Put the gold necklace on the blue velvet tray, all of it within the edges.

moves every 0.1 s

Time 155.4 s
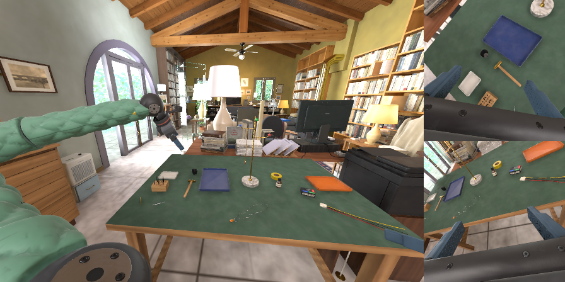C517 R606573308486546588597524503110e673601162 L460553417532582547540534415110e339536325

R500499499 L500498498500500500460
L504498499500500499460
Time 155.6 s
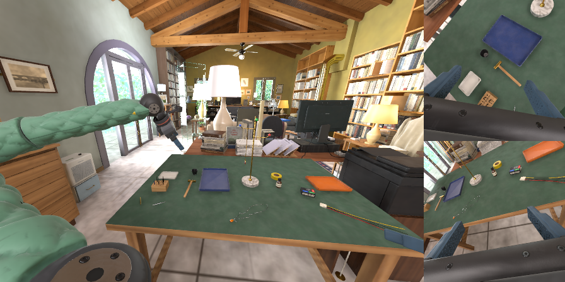C517 R606573308486546587597524503110e673601162 L460552417532582547540533414108e339536325

L510498501500500499460
L520497503500501498460
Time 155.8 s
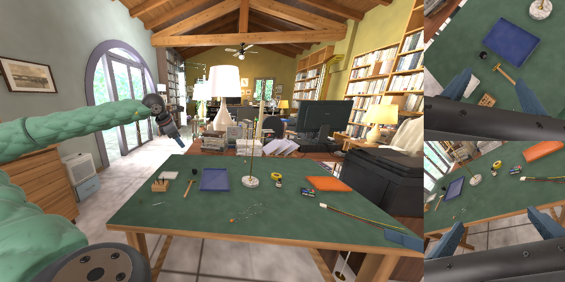C517 R606573308486546587597524503110e673601162 L463552417533582547540533414065e339536327

L531496505499501495460
L541497507498501493469
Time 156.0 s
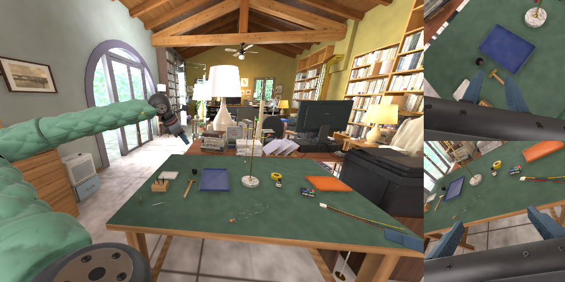C517 R606573308486546587597524503110e673601162 L471552419537581545541530414027e342538333

L547496508498502491500
L552496508498502489500
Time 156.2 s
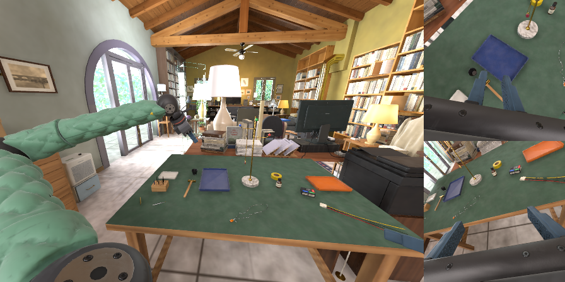C517 R606573308486546587597524503110e672601162 L482551421544579543541525412026e347541343

L551495508498502488500
L551495508498502487500
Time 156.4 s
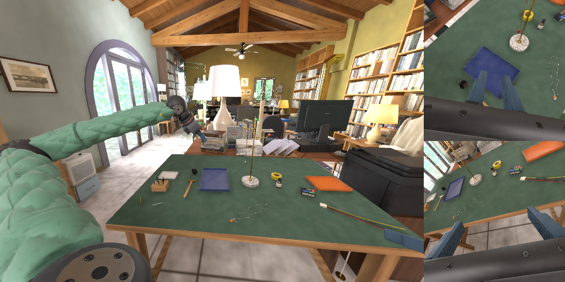C517 R606573308486546587597524503110e672601162 L493551423551575541542520411026e352545352

L551496508498502487500
L553497509497503487500
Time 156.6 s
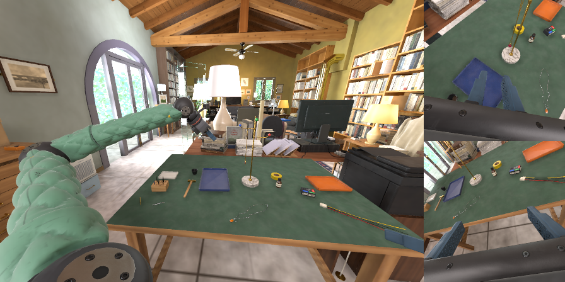C517 R606573308486546587597524503110e672601162 L505550425559571539542514410026e358550361

L551498509497503487500
L550499509498502488500
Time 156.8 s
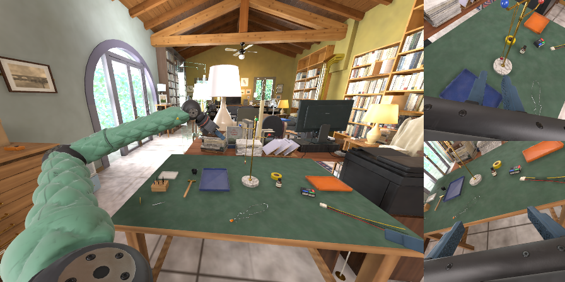C517 R606573308486546587597524503110e672601162 L516551428566566535541507409026e365555369

L546499509499501489500
L541501508499501491500
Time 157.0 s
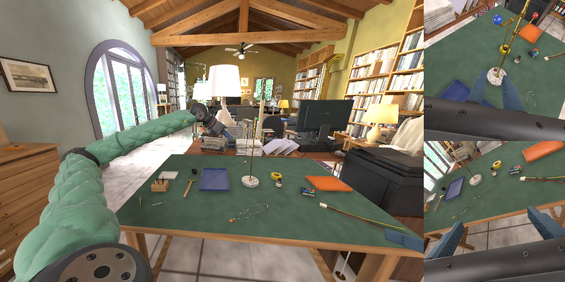C517 R606573307486546587597524503110e672601162 L526551430571561534541503409026e372560375

L533502507499501494500
L524503505499501496500
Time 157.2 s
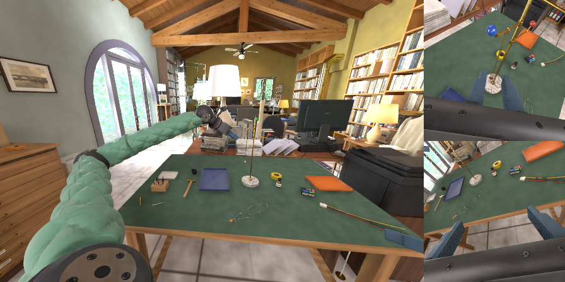C517 R606573307486546587597524503110e672601162 L532552432574559533540501408026e378564380

L514503503
R499498498 L507501501
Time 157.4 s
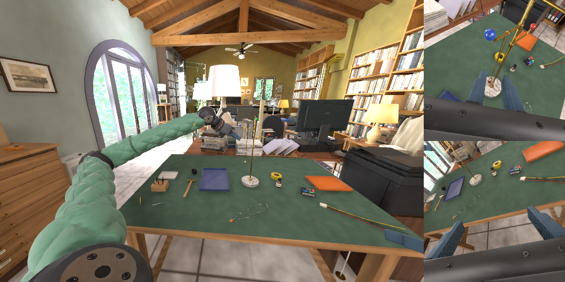C517 R605573307486546587597524503110e672601162 L535553432575558532540500408026e380566382

L502499499501500499500
hold
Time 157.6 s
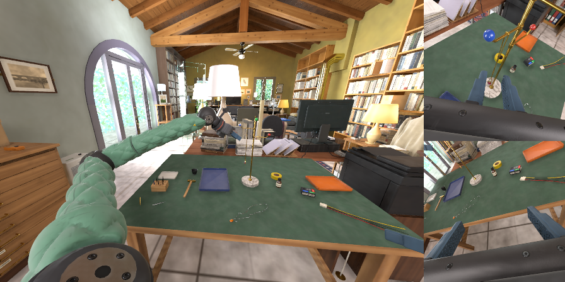C517 R605573307486546587597524503110e672601162 L535553433575558533540500408026e381566383

hold
L500498499
hold
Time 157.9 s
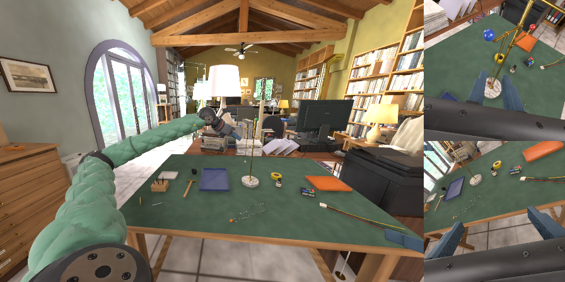C517 R605573307486546587597524503110e672601162 L535553433575557533540500408026e381566383

hold
R500499498 L500496498
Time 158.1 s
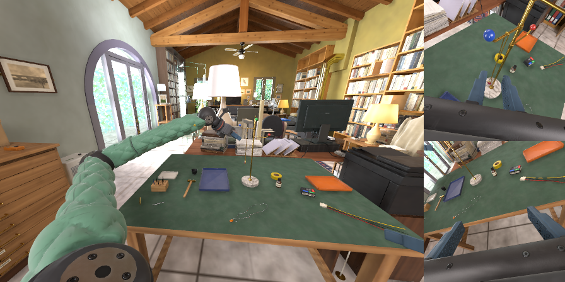C517 R605573307486546587597524503110e672601162 L535553433575557533540500408026e381566382

hold
hold
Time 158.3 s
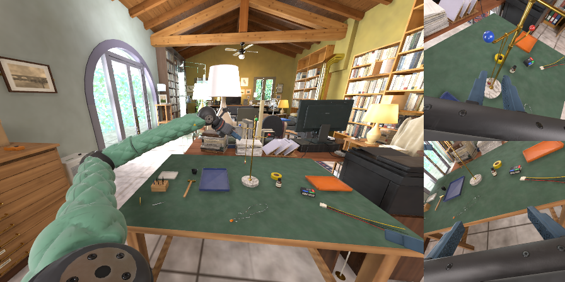C517 R605573307486546587597524503110e672601162 L535553433575557533540500408026e381566383

hold
L504502499500499500500
L510506501500498500500e512507509
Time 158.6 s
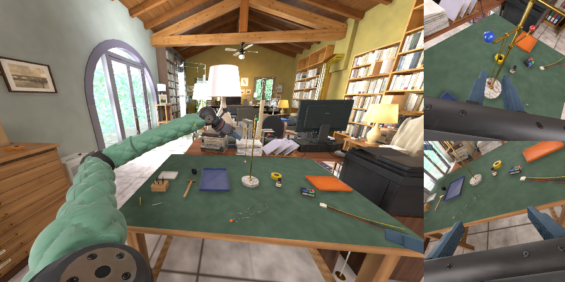C517 R605573307486546587597524503110e672601162 L536553433575557533541500409026e381566383

L518511504500495500500e521511514
L523514507500493500500e527515517
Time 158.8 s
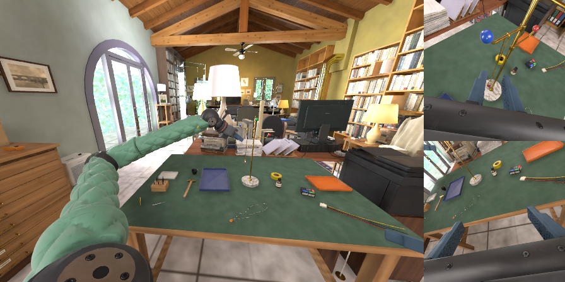C517 R606573307486546587597524503110e672601162 L540556434574557536544500410026e385568385

L523514507500495500500e527515516
L519511506500497500500
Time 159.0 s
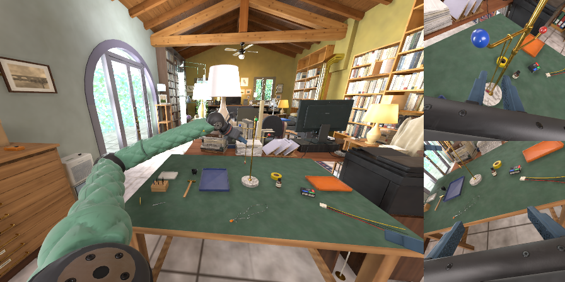C517 R605574307486546587597524503110e672601161 L545560436572558538547500412026e390571388

L513506504
L508503503
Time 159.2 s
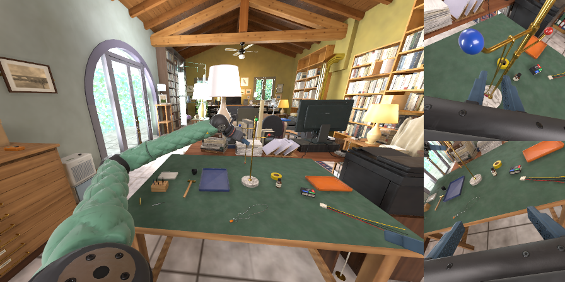C517 R605574307486546587597524503110e672601161 L548562437572558539548500412026e393573390

L504500501
R500498499
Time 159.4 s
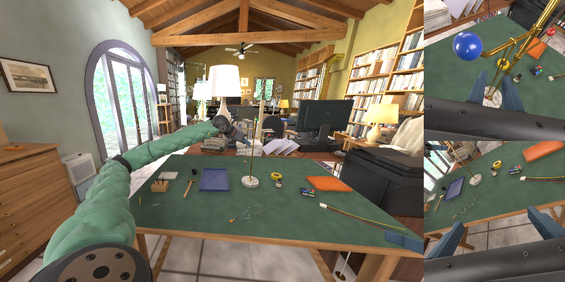C517 R605574307486546587597524503110e672601161 L549563438572558539548500412026e394574391

hold
hold
L500499499500500500474
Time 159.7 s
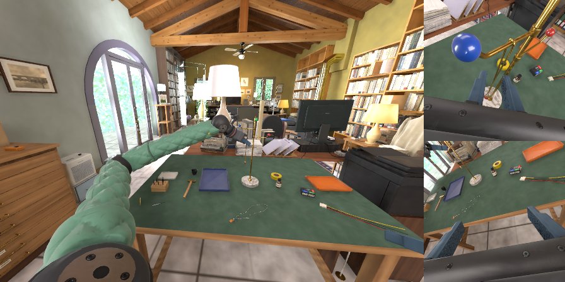C517 R605573307486546587597524503110e672601161 L549562438572558539548500412026e394574391

hold
L500498498
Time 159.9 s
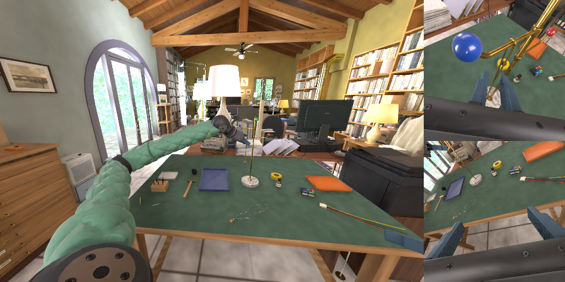C517 R605573307486546587597524503110e672601162 L549563438572558539548500412009e394574391

R500499498
hold
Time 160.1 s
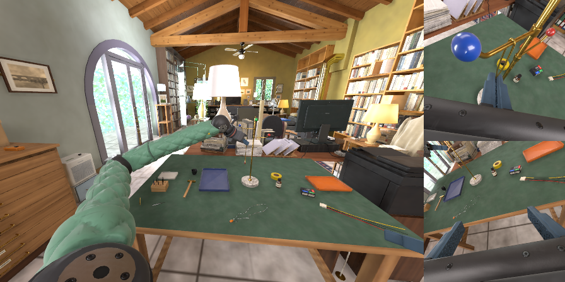C517 R605574307486546587597524503110e672601161 L549563438572558539548500412000e394574391

L496498500
L490497501
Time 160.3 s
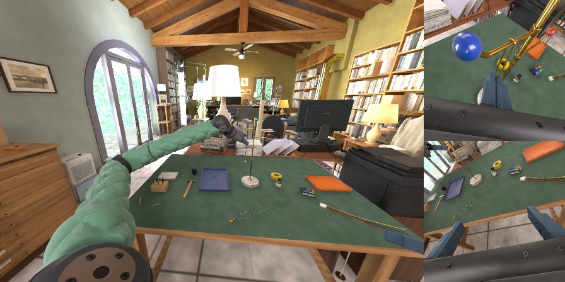C517 R605574307486546587597524503110e672601161 L549563438572558539548500412000e393574390

L483495503
L477493504
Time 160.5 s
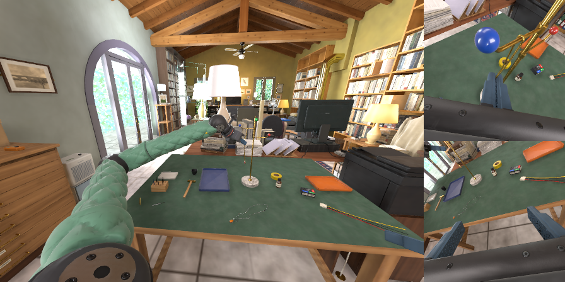C517 R605574307486546587597524503110e672601161 L545562439572558539548500412000e390572389

L473490505
R500499499 L471486506
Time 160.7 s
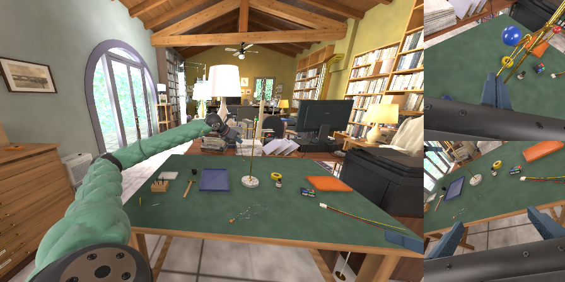C517 R605573307486546587597524503110e672601161 L539560440572558539548500412000e385569386

L472481506
L477477504
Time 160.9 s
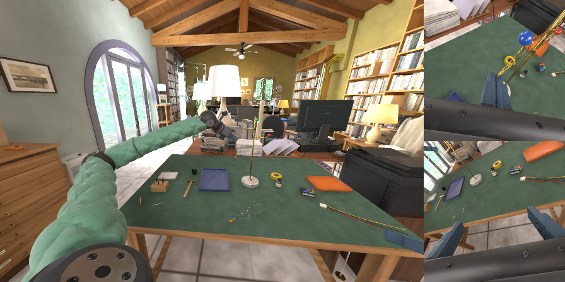C517 R605574307486546587597524503110e672601161 L533557442572558539548500412000e381566383

L482473502
L488471501
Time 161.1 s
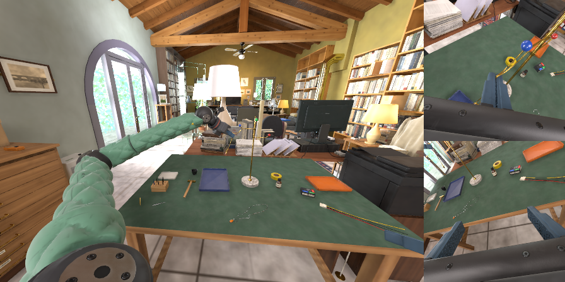C517 R606574307486546587597524503110e672601161 L529551443572558539548500412000e379565381

L493470500
L499471499
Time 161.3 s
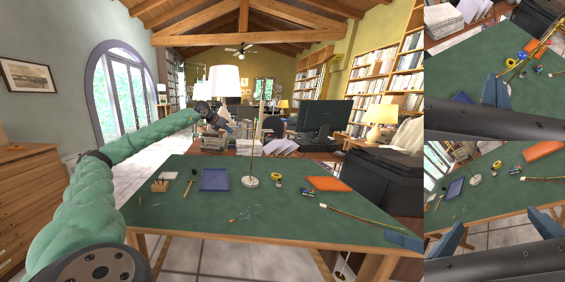C517 R606574307486546587597524503110e672601162 L527545443572558539548500412000e380565382

L503471498
L506472497
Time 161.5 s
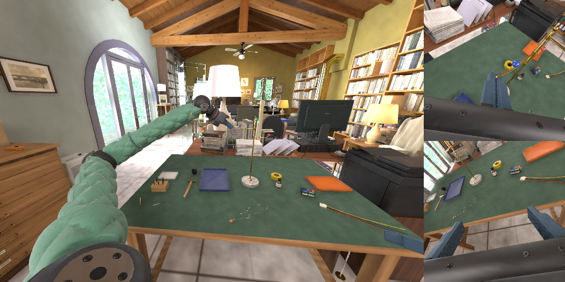C517 R606574307486546587597524503110e672601161 L528539443572558539548500412000e383566384

L508474496
L509476496
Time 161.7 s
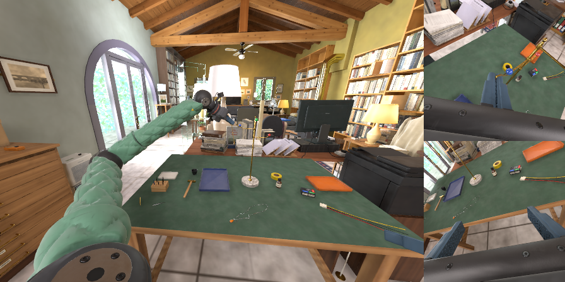C517 R605574307486546587597524503110e672601161 L530534443572558539548499412000e388567387

L508477497
L506479497e520500512
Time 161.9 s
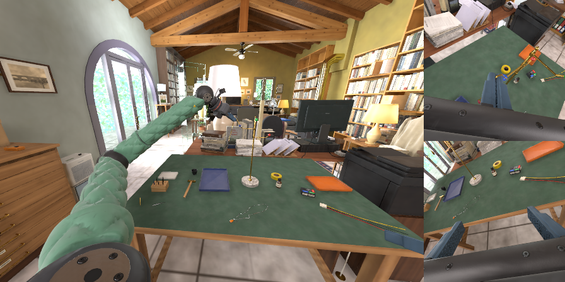C517 R605574307486546587597524503110e672601161 L531529442572558539548500412000e392568390

L504483497
L502489498
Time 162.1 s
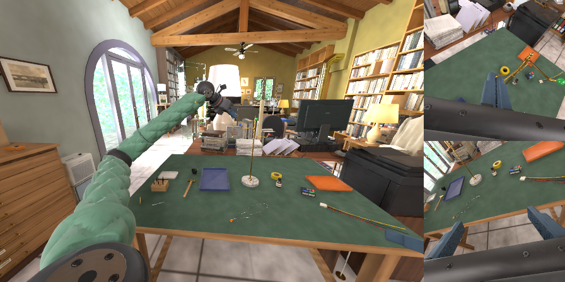C517 R605573307486546587597524503110e672601161 L532525442572558539548500412000e395566391

L502494498
hold
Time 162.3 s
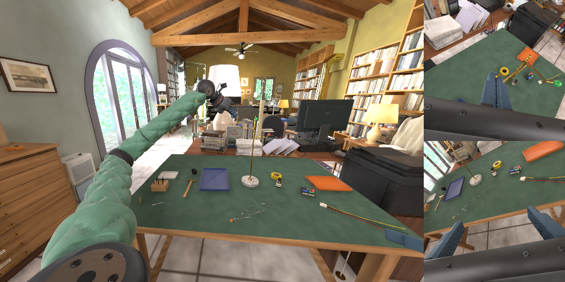C517 R605573307486546587597524503110e672600162 L533524442572558539548500412000e396566392

hold
hold
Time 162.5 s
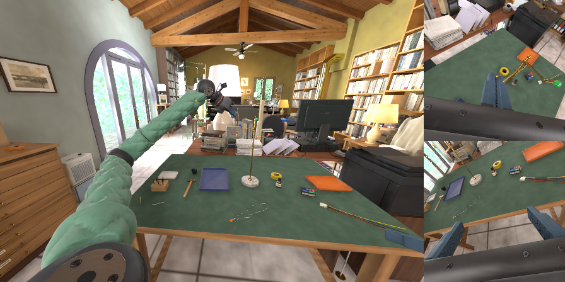C517 R605573307486546587597524503110e672601161 L533524442572558539548500412000e396566392

hold
hold
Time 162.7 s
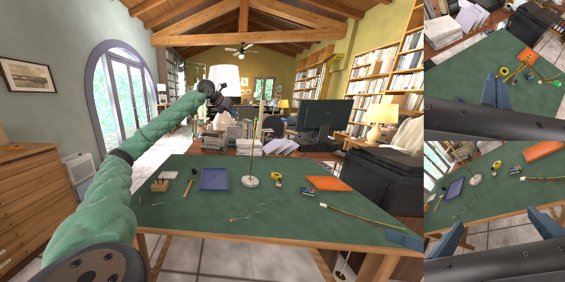C517 R605573307486546587597524503110e672601161 L533524442572558539548500412000e396566392

L500498498
hold
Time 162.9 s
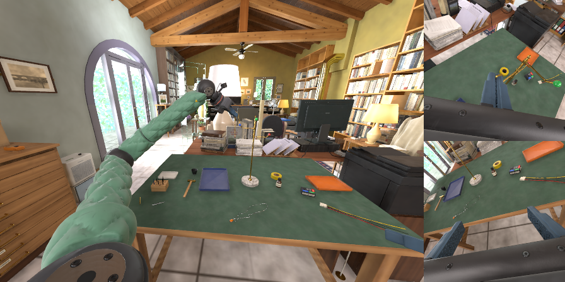C517 R605573307486546587597524503110e672601162 L533524442572558539548500412000e396566392

hold
hold
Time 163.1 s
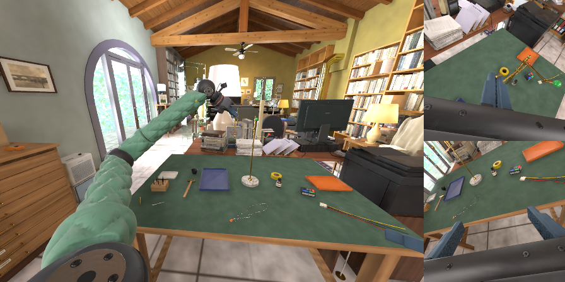C517 R605573307486546587597524503110e672601162 L533524442572558539548500412000e396566392

hold
hold
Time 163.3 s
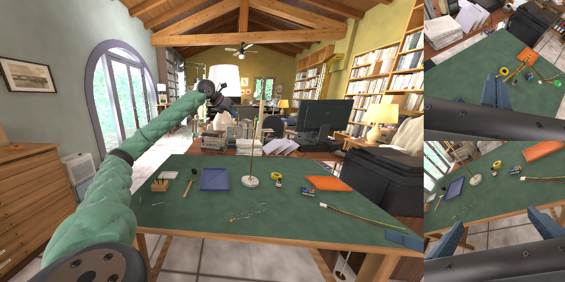C517 R605573307486546587597524503110e672601162 L533524442572558539548500412000e396566392

hold
hold
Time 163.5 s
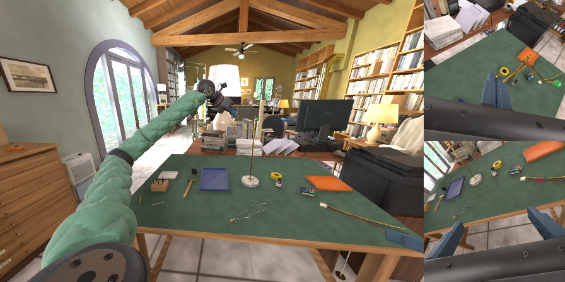C517 R605573307486546587597524503110e672601162 L533524442572558539548500412000e396566392

hold
hold
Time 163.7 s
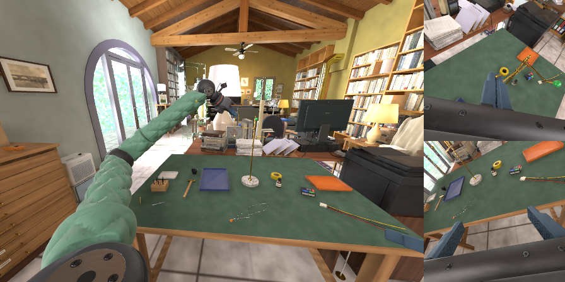C517 R605573307486546587597524503110e672601162 L533524442572558539548500412000e396566392

hold
hold
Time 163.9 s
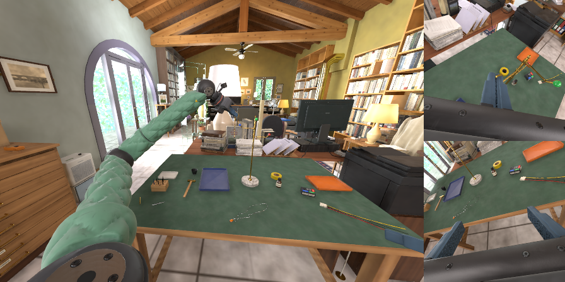C517 R605573307486546587597524503110e672601162 L533524442572558539548500412000e396566392

hold
hold
